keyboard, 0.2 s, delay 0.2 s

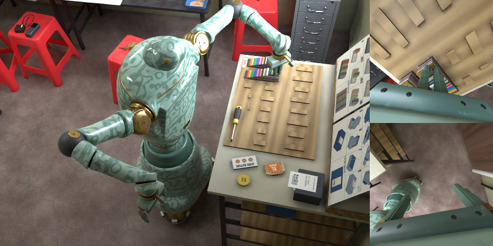R -254 1473 652, 0 100 0, -52 0 -86, 110. L 315 1628 1427, 0 100 0, -90 0 -43, 12. Base. Camera 1701, -8 82 57, 100 9 0

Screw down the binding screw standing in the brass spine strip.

L> r1 z13
